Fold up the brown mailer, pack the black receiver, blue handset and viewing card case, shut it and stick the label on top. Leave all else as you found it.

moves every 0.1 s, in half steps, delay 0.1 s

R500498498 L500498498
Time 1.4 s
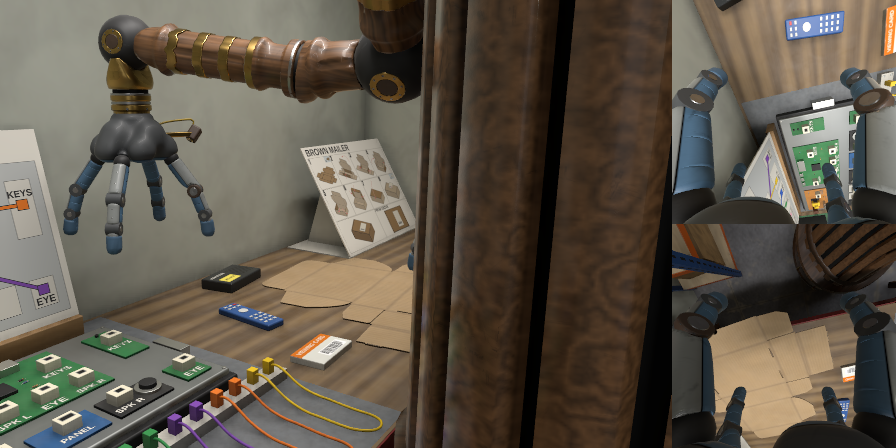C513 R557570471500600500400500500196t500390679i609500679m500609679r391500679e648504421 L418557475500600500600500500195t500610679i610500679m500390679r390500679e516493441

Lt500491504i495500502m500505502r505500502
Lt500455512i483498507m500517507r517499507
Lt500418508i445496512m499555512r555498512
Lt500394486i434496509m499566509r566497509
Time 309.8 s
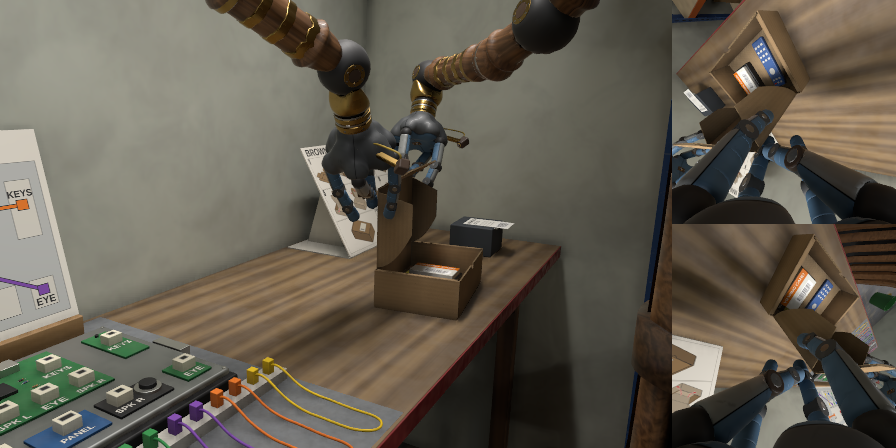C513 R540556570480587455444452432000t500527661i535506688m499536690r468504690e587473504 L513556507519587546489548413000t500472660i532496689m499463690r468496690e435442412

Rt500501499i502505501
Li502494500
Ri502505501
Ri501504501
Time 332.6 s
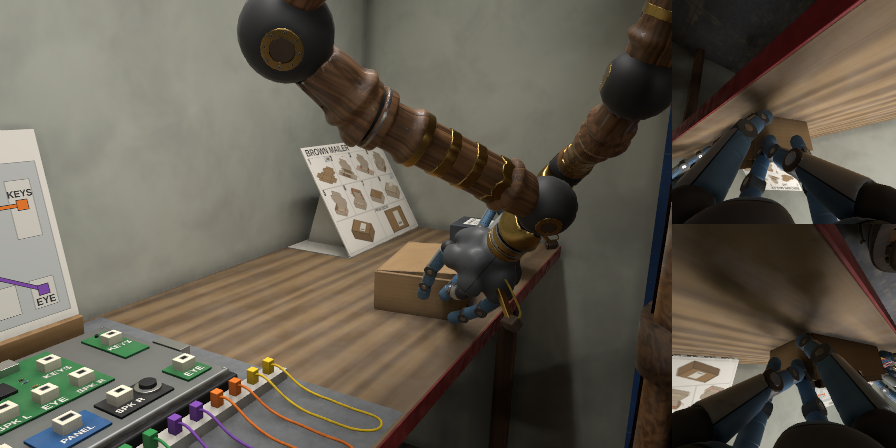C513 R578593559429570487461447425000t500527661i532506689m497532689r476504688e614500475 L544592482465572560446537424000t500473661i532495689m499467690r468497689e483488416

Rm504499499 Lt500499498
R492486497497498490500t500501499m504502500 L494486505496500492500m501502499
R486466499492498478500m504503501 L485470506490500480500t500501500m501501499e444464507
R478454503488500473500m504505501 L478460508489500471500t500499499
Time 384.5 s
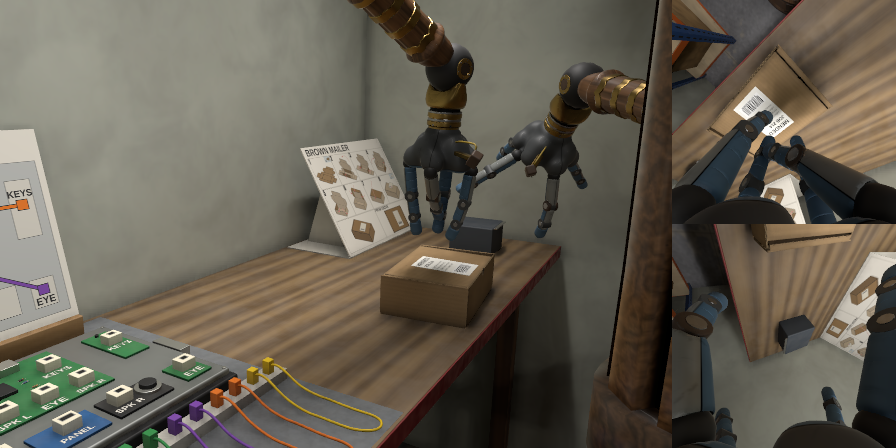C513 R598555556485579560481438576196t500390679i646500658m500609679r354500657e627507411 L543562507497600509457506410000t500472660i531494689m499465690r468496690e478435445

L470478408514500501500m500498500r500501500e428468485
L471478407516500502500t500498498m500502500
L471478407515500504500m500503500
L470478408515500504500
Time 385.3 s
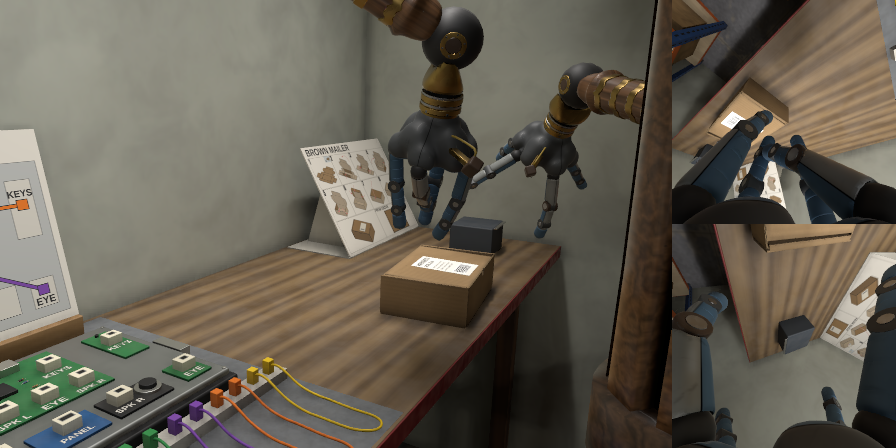C513 R598555556485579560481438576196t500390679i646500658m500609679r354500657e627507411 L531553470493595532456526414000t500471659i532494689m499464690r468497690e450428435

Lt500497498
Lt500498498m500502499
Lt500499500
hold
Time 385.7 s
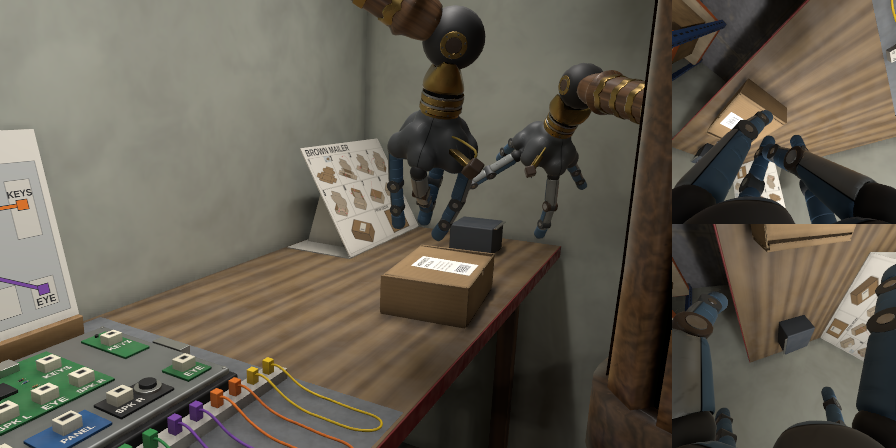C513 R598556557485579560481439576196t500390679i646500658m500609679r354500657e626506411 L530553469493594532456526414000t500471659i532494689m499464690r468497690e450428435

L496500495m500498500
Lt500501500m500499500
Lt500501501
Lt500500499m500503500
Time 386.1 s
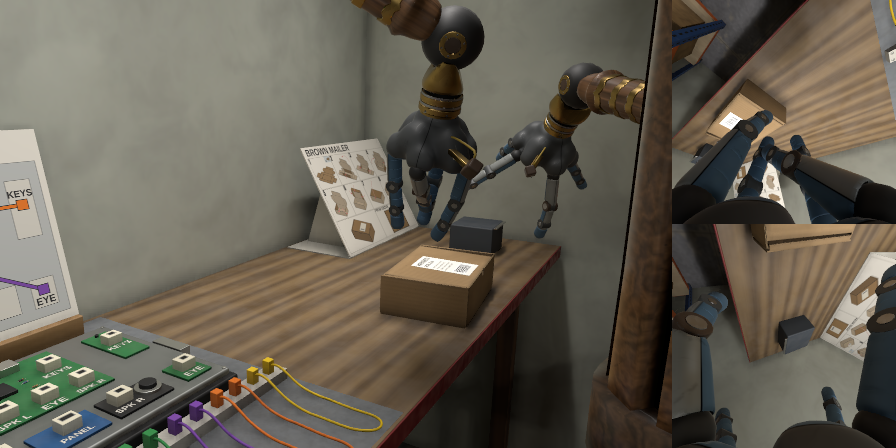C513 R598556556485579560481438576196t500390679i646500658m500609679r354500657e627506411 L530553469493594532456526414000t500470659i532494689m499462690r468497690e450428435

Lt500499499m500506500
Lm500503500
hold
Lm500504499
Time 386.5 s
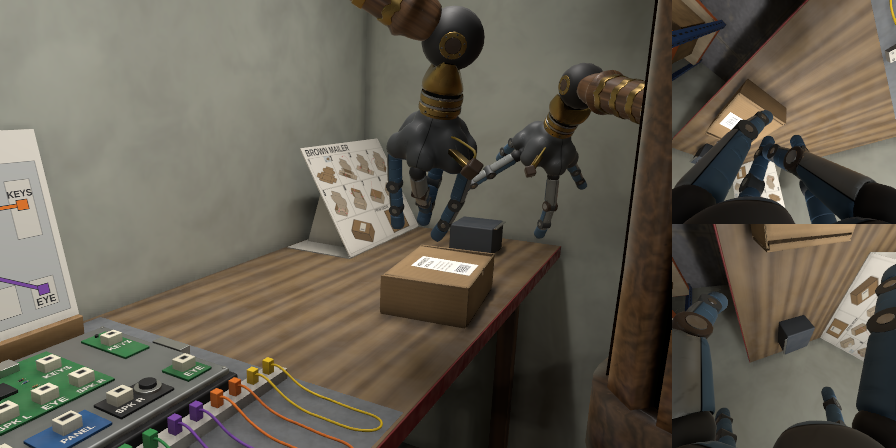C513 R598556556485579560481438576196t500390679i646500658m500609679r354500657e627506411 L530553469493594532456526414000t500471659i532494689m499463690r468497690e450428435

hold
Lm500503500
hold
Lm500504499
hold
Lt500499499
Lm500503499
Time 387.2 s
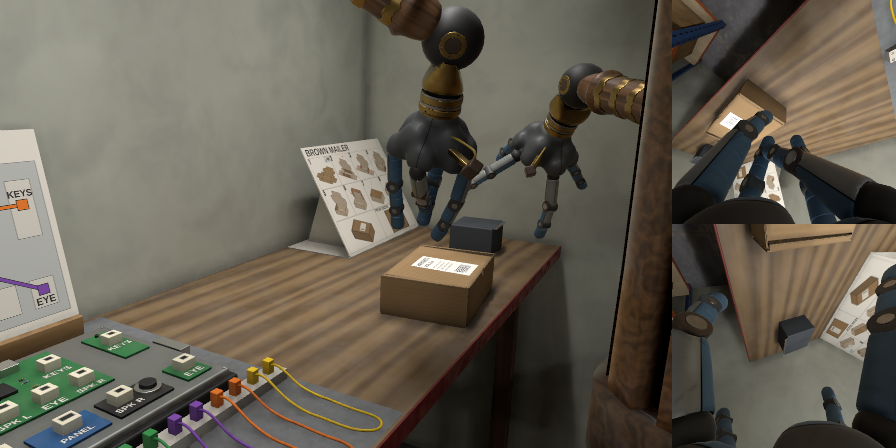C513 R598556556485579560481438576196t500390679i646500658m500609679r354500657e627506411 L530553469493594532456526414000t500471660i532494689m499463690r468497690e450428435

Lm500502499
hold
hold
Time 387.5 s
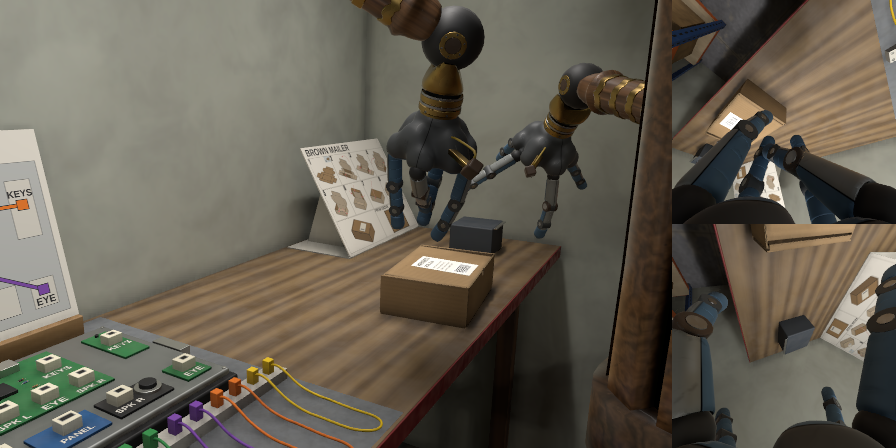C513 R598556556485579560481438576196t500390679i646500658m500609679r354500657e627506411 L530553469493594532456526414000t500471659i532494689m499464690r468497690e450428435

Lm500498501
Lm500499501
Lt500499499
Lm500504500
Lm500505499
Lm500507499
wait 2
Lt500499499m500503499
Lm500502499
Lt500499499m500503499
Lm500505499
Lm500503499
Lm500503499
hold
Lm500502500
done
